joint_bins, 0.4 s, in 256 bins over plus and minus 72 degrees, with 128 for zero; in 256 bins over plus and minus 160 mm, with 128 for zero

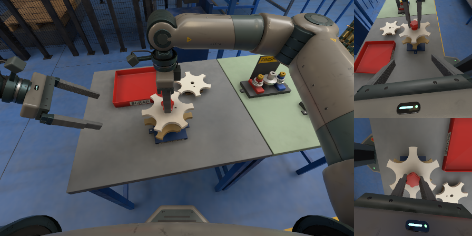R joints 92 13 -86 107 -87 93 2, 506 37 1023, 0 0 -100, 100 4 0, 42. L joints 18 53 8 133 -81 91 -20, 452 268 1061, 25 -68 -69, -94 -34 0, 128. Torso joints 727. Base. Head 0 53. Camera 130 3 1443, 60 0 -80, 0 -100 0

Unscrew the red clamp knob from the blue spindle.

126 128 130 128 127 130 43 64 128 128 128 128 128 128 128 255 128 128 128 128 128 128
